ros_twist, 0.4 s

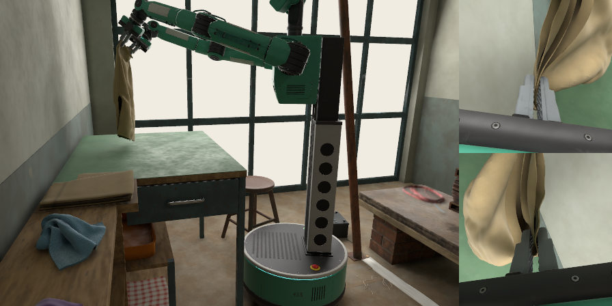R 914 -92 1296, 46 62 -63, 78 6 63, 8. L 896 43 1334, 61 -1 -79, -79 -6 -61, 6. Base. Camera 203 1714 1225, 9 -97 -25, -100 -10 1

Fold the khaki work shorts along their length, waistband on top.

right_twist: {linear: {x: 0.000, y: -0.001, z: 0.000}, angular: {x: 0.00, y: 0.00, z: 0.00}}
right_gripper: {position: 0.006}
left_twist: {linear: {x: 0.001, y: 0.000, z: -0.001}, angular: {x: 0.00, y: 0.00, z: 0.00}}
left_gripper: {position: 0.004}
cmd_vel: {linear: {x: 0.000, y: 0.000}, angular: {z: 0.000}}
